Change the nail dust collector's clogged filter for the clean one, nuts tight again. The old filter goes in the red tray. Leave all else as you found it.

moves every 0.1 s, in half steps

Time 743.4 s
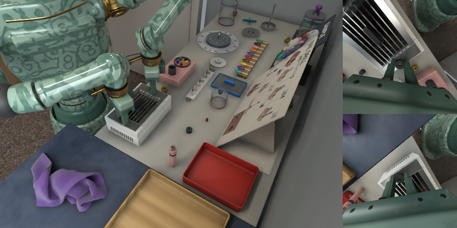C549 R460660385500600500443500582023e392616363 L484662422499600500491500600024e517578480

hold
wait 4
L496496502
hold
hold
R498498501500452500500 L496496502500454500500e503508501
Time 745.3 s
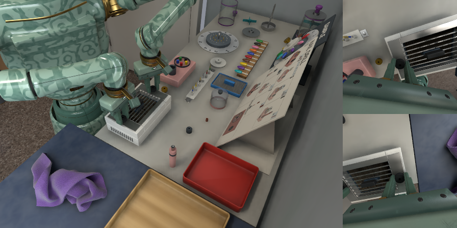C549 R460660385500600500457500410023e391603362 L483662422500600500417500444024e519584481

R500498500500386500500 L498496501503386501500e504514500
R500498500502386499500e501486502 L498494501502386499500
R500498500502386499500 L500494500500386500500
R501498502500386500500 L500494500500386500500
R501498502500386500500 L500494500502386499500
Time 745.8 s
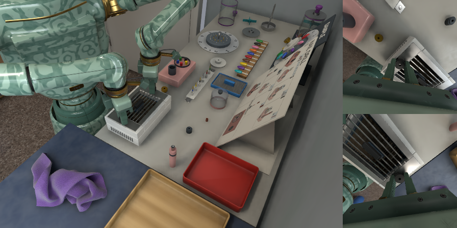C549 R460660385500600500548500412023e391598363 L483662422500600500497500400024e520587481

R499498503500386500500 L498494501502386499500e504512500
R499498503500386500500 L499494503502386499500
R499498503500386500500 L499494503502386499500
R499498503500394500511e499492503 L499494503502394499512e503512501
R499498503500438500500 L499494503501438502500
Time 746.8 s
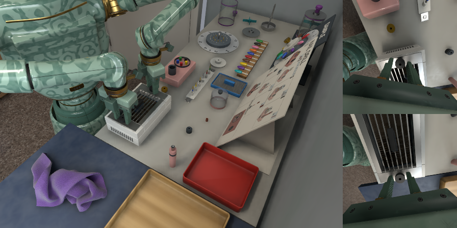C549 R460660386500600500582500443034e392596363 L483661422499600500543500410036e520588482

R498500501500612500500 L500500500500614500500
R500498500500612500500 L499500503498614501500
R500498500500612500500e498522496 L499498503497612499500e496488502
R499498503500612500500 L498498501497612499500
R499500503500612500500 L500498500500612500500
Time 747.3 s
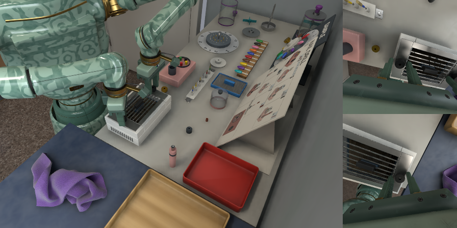C549 R460660385500600501493501400034e391601362 L483662422500600500444500417036e519585481

R498500501498610501500 L500498500500610500500e497490499
R500500500498610501500 L500498500498610501500
R501500502498610501500 L498500501498610501500
R499498503499612498500 L498498501500610500500e497488499
R498498501500612500500 L499498503500612500500
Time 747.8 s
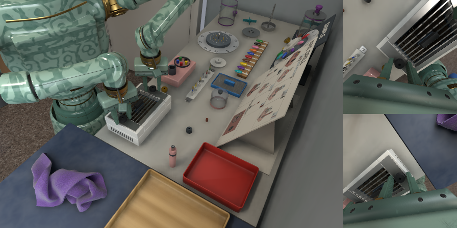C549 R460660386500600500417500445034e391606362 L483662422499600500400499494036e518582480

R500498500500612500500 L500498500498612501500
R501500502500610500500 L500500500498612501500e497494499
R499498503498612501500 L500498500498612501500
R498498501500610500500e503528503 L499500503500610500500
R498500501500612500500 L499500503500612500500
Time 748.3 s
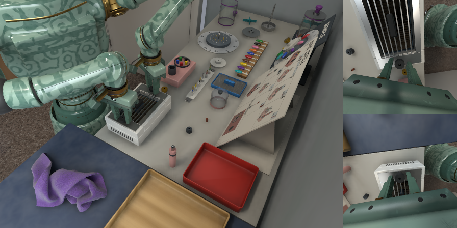C549 R460660385500600501415500552034e391611362 L483662422499600500452499588036e517580480

R498500501500606500465 L498498501500606500465
R499500503500570500500 L500498500500570500500e500498500
R499498503500532500500 L500498500498532501500
hold
hold
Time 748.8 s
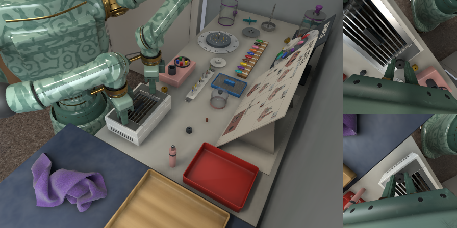C549 R460660385501600500445500583023e391615363 L483662422499600500494500600023e517579480

hold
hold
R499498503500452500500 L498498501500454500500
R499498503500406500500 L498498501502408499500
R499498503500386500500 L498498501502386499500e505510502
R499498503500386500500 L498498501502386499500
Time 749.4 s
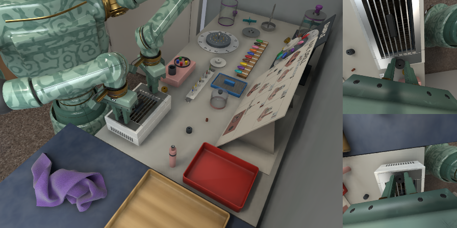C549 R460660385500600500410500543023e391611362 L483662422500600500443500582023e517580480

R498498501500386500500 L498498501502386499500
R498498501500386500500 L498498501502386499500e504510500
R498498501500386500500 L498498501500386500500
R498498501500386500500e500484500 L498498501500386500500
R498498501500386500500 L498498501500384500500
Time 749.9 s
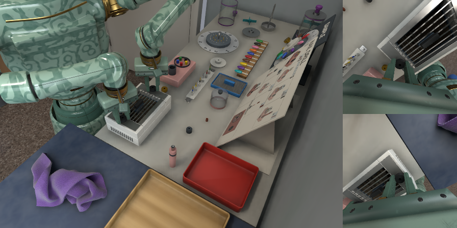C549 R460660385500600500424500435023e391605362 L483662422500600500402500481023e518582480

R498498501500386500500 L498498501500386500500e506516504
R498498501500386500500 L498498501502388499500
R498498501500386500500 L498498501502386499500
R498498501500386500500 L498498501502386499500e505512502
R498498501500386500500 L498498501502386499500
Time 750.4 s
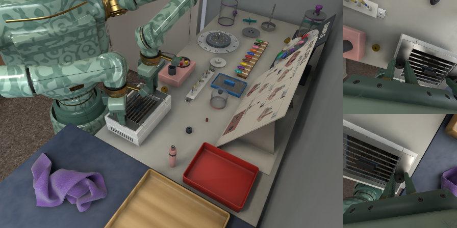C549 R460660385500600500518500402023e391600362 L484661422500600500466500406023e519586481

R498498501500386500500 L498498501502386499500
R498498501500386500500 L498498501502386499500e504512500
R498498501500386500500 L498498501503386501500
R498498501500386500500 L498498501501386502500
R498498501500386500500e499490503 L498498501500386500500e503514501
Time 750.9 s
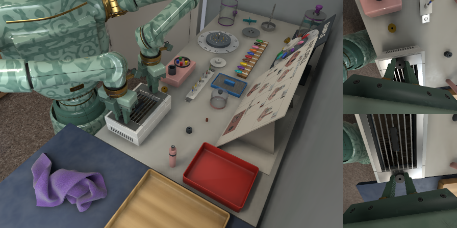C549 R460660385501600500594499467023e391596363 L484661422500600500565500424023e520589482

R498498501500394500511 L498498501502392499512
R498498501500440500500 L498498501501438502500
R500498500500492500500 L498498501501492502500
R500498500501548502500 L498500501500550500500
R500498500500590500500 L498500501500590500500e498492496
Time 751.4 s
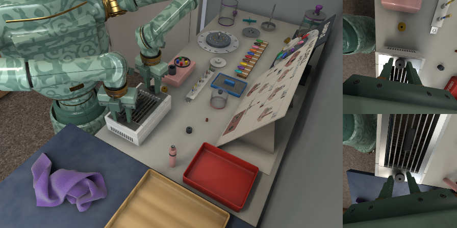C549 R460660385500600500598500480034e392595363 L483661422499600500574501433035e521590482

R498498501500608500500 L498498501500608500500
R498500501500610500500 L500498500498610501500
R500498500500612500500 L500498500498612501500e498492501
R500498500500612500500 L501498502498612501500
R498500501500614500500 L501500502497612499500
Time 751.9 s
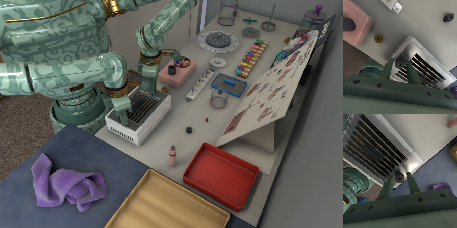C549 R460660385500600501533501406034e391598363 L484661422499600500482500402035e520587481

R499500503498610501500e498522496 L498500501497610499500
R499498503498610501500 L498498501500612500500
R501498502500610500500 L498498501500612500500e497488499
R500498500500612500500 L500498500498612501500
R498500501498612501500 L498500501500610500500
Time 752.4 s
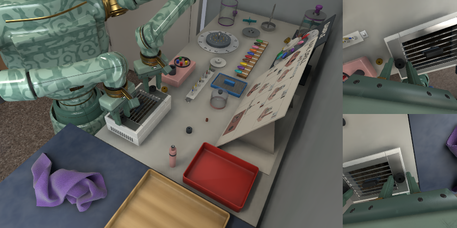C549 R460660385500600501437501422034e391603362 L483661422499600500407499464035e519583481

R498500501498612501500 L500500500500610500500e496490495
R501500502499612498500 L500498500498612501500
R501500502499612498500 L499498503498612501500e499496503
R498498501500612500500 L499498503498612501500
R498498501500610500500 L498498501500612500500
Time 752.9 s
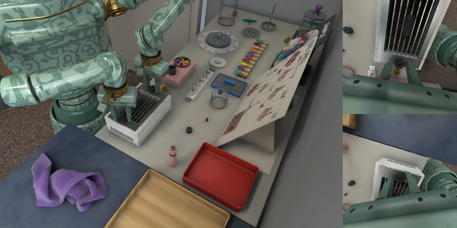C549 R460660385501600500401501514034e391608362 L483661422499600500421499562035e518581481

R500500500500610500500e503530503 L500500500500612500500
R500500500500610500500 L500500500498610501500
R499500503500606500465 L500498500498604501465e498496501
R499498503500570500500 L498498501500570500500
R498498501500530500500 L498500501500532500500
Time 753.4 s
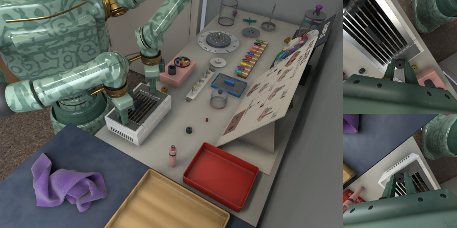C549 R460660385501600500443500582023e391615362 L483661422500600500492500600024e517578480

hold
hold
R499498503500500500500
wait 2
R498498501500454500500 L498500501500454500500
R498498501500406500500 L498500501500408500500
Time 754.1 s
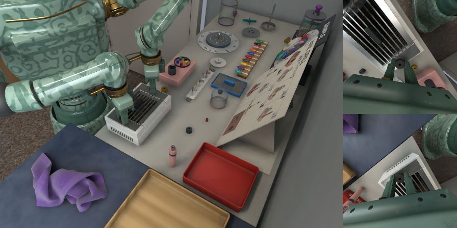C549 R460660385501600500442500581023e391614362 L483661422500600500490500600024e517578480

R498498501500386500500 L498498501502386499500e505510502
R498498501500386500500 L498498501502386499500
R498498501500386500500 L498498501502386499500e507516501
R498498501500386500500 L498498501500386500500
R500498500500386500500 L498498501500386500500
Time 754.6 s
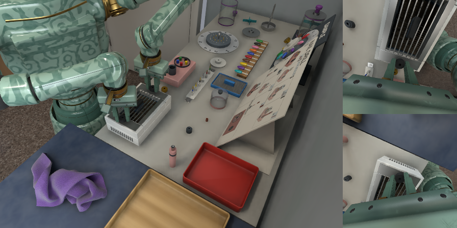C549 R460660385501600501402501482023e391607362 L483661422500600500406500534024e518581481

R500498500500386500500e503482501 L498498501500386500500
R500498500500386500500 L498498501503386501500
R500498500500388500500 L498498501503386501500e506512504
R500498500500386500500 L498498501500386500500
R500498500500386500500 L498498501500386500500
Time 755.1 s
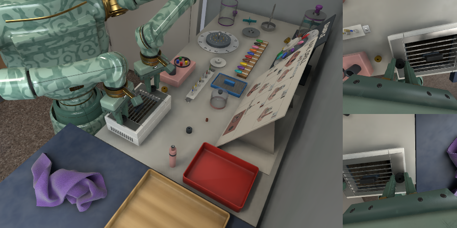C549 R460660385500600501457501410023e391601362 L483661422500600500418500443024e519584481

R500498500500388500500 L498498501500388500500e506516504
R500498500499386498500 L498498501502386499500
R500498500500386500500 L498498501502386499500
R500498500500386500500 L498498501502386499500e504512500
R500498500502384499500 L498498501503386501500
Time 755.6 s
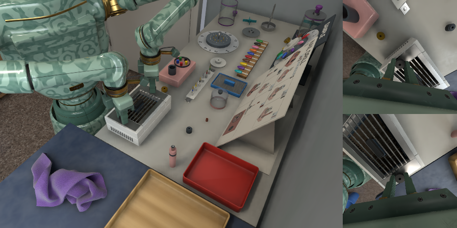C549 R460660385500600500565500424023e392596363 L483661422500600500518500402024e520587481

R500498500502386499500 L498498501501386502500
R498498501502386499500e498490501 L498498501502384499500e503514501
R498498501500396500512 L498498501502394499511
R498498501500438500500 L498498501501438502500
R498498501500492500500 L498500501501492502500
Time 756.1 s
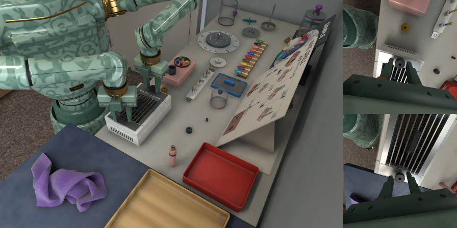C549 R460660385500600500600500503035e392594364 L483661422500600500588500453035e521590482

R500498500500548500500 L498500501500550500500
R500500500500590500500 L500498500500590500500
R498500501500610500500 L499498503500608500500e498490501
R499498503500612500500e498520494 L500498500498612501500
R500498500500612500500 L500500500498614501500
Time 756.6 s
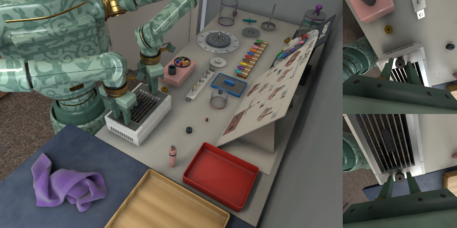C549 R460660385500600500576500435035e391596363 L483661422499600500533500406035e520588482

R500500500499612498500 L500500500500612500500
R498500501499612498500 L498498501500612500500e497488497
R499498503500612500500 L498498501498612501500
R501498502500612500500 L499500503498612501500
R501498502500612500500 L501498502497612499500e496488500
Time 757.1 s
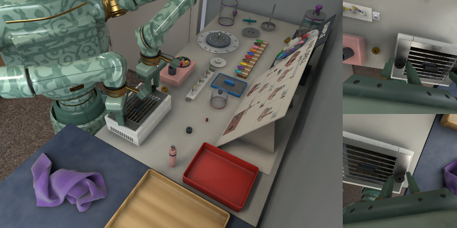C549 R460659385501600500483501401035e391601362 L483661422499600500436500423035e519584481

R498500501500612500500 L498498501498612501500
R498500501498612501500 L498498501500612500500e496490495
R498500501498612501500 L500500500500612500500
R501498502500610500500 L500500500498610501500
R499500503500612500500e502528499 L500498500498612501500e498494501
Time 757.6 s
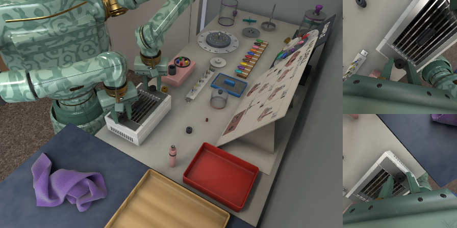C549 R460660385500600500407500463035e391605362 L483661422499600500401499515035e518581480

R500500500500612500500 L499498503500612500500
R500500500500610500500 L498498501500610500500
R498498501500610500500 L498498501498610501500
R499498503500612500500 L500500500498612501500e498494501
R501498502498606501465 L500500500498606501465
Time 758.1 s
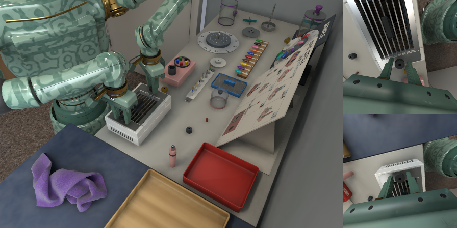C549 R460659385501600501420500560035e391612362 L483661422500600500461500592035e517579480

R500500500498570501500 L501500502500572500500
R498500501500530500500 L500498500500532500500
R498500501500508500500
R498500501500502500500
hold
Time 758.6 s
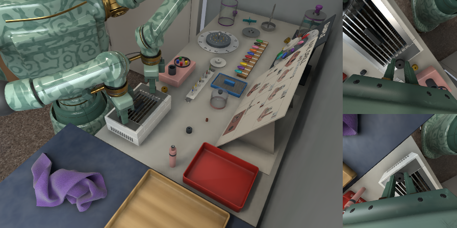C549 R460659385500600500444500583023e392613362 L483661422499600500493500600024e516578480

hold
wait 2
R498500501500454500500 L500498500500454500500e503508501
R498500501500406500500 L500498500502408499500
R498500501500386500500 L501498502502388499500e506512504
R498500501500386500500 L499498503502386499500
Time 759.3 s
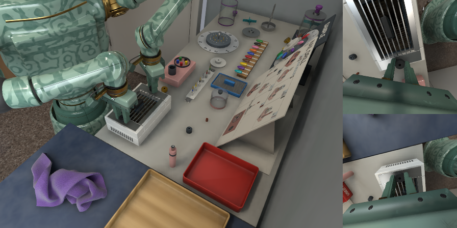C549 R460659385500600500415500552023e391610362 L483661422499600500453500588024e517580480

R498500501500386500500e499482498 L499498503502384499500
R497500499500386500500 L499498503502386499500
R499500498500386500500 L499498503503386501500e505514502
R500500500500388500500 L499498503503388501500
R500500500500388500500 L499498503503388501500
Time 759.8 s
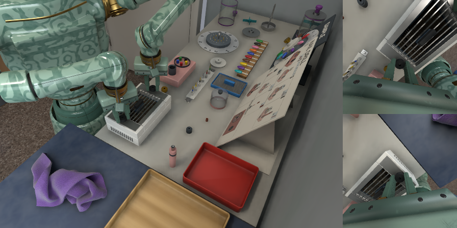C549 R460659386500600500417500444023e391604362 L483661422500600500400500493024e518582481

R500500500500384500500 L498498501503386501500e505512502
R500500500500384500500 L498498501503384501500
R500500500500386500500 L498498501500384500500
R500500500500386500500 L498498501500386500500e503510501
R500500500500386500500 L498498501502386499500
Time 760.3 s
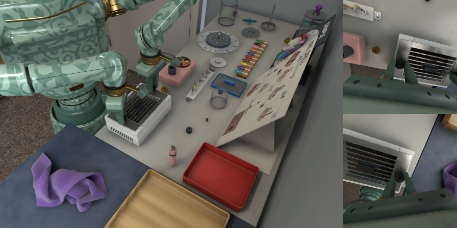C549 R460659385500600500508500400023e391598363 L484661422500600500457500410024e519585481

R501500502500384500500e501492502 L498498501503386501500e504516500
R501500502502386499500 L498498501503388501500
R501500502502386499500 L498498501502386499500
R501500502500388500500 L498498501502386499500e504512498
R501500502500384500500 L498498501501384502500
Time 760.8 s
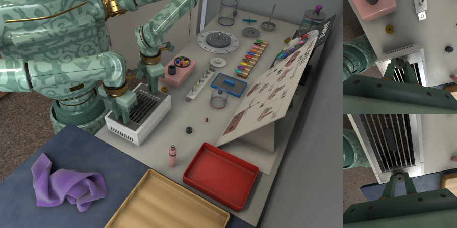C549 R460659385500600500585500447023e391595363 L484661422500600500547500412024e520588482

R498498501500392500500 L498498501501392502500
R498496501500432500500e499492503 L498494501500432500500e503508501
R498494501500476500500 L498494501
L498496501500496500500
hold
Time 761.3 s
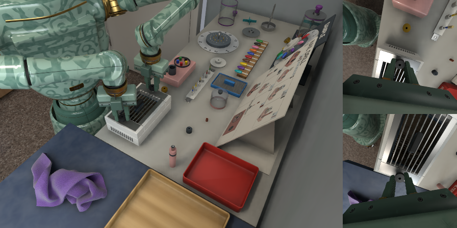C549 R460659385501600500600499507023e391593364 L483660422500600500590500456024e521590482

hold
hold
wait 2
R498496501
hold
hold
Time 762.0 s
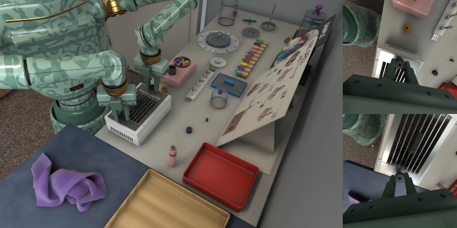C549 R460658385501600500600499507023e391593364 L483660422499600500590501456024e521590482

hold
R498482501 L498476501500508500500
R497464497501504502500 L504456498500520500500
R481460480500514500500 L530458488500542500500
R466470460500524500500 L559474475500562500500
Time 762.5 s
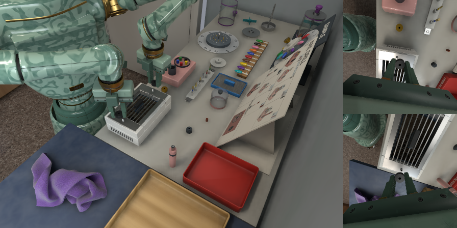C549 R457652383501600500600499500024e389590363 L488653421499600500578501437025e520586483

R451486440500528500500 L582490463500576500500e498494501
R444500434501528502500 L591498458497580499500e500502496
R443520437501532502500 L588510461497582499500
R451542445501536502500 L580524464497584497500
R467564462500534500500 L562542472497586497500
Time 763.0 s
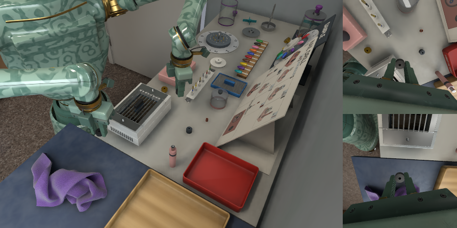C549 R445655368500600501597500474023e375591354 L508655412499600500522501403024e520586481

R481580480498530501500 L544560481497586499500
R491578495498526501500 L524576490497580499500e506534482
R496570502500522500500 L511584495497576499500e505532481
R499556503500518500500 L502578499497564499500e500516480
R498546501500514500500 L498564501499550498500e500516478
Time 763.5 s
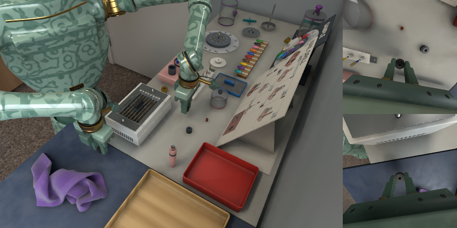C549 R443675365499600501588501452023e374603352 L515674409499600500454500411024e520592476

R500530500 L498544501499530498500e500514485
R500520500 L498530501499514498500e500510489
R499510503 L500514500497506499500e499502492
R499504503500500500518 L498504501500502500518
hold
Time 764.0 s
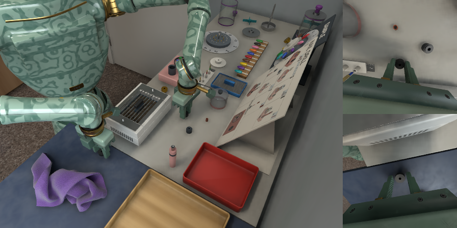C549 R443679365500600500586500449035e374606352 L514681409500600500441500420025e520593473

L500500500
hold
R498496501
hold
hold
hold
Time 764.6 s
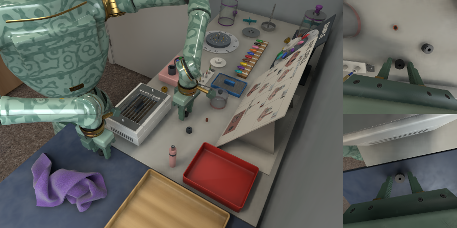C549 R443680365500600501586501449041e374607352 L514681409500600500441500419042e520593473

R501472502 L499474503
R501444502503500497500 L499448503496506502500
R502414506515502489500 L497420499489524505500
R505398511527502482500 L497404497482544508500
R517392525536502478500 L495394498473556509500e502482566
